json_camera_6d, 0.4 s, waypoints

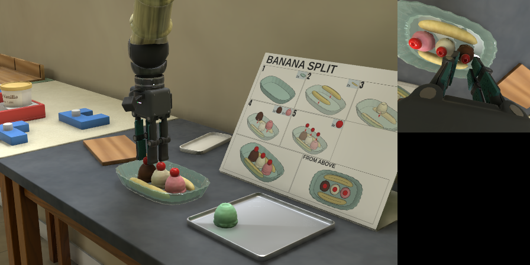R -103 44 1277, 1 96 27, -66 -20 73, 30. Base. Camera 467, -1 -96 -28
{"arm": {"position": [-0.103, 0.044, 1.277], "rotation": [-0.755, 0.190, -0.628, -0.656, -0.199, 0.728], "gripper": 0.030}, "base": [0.000, 0.000, 0.000]}

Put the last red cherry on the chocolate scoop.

{"arm": {"position": [-0.104, 0.006, 1.265], "rotation": [-0.755, 0.189, -0.628, -0.655, -0.201, 0.728], "gripper": 0.060}, "base": [0.001, 0.000, 0.000]}
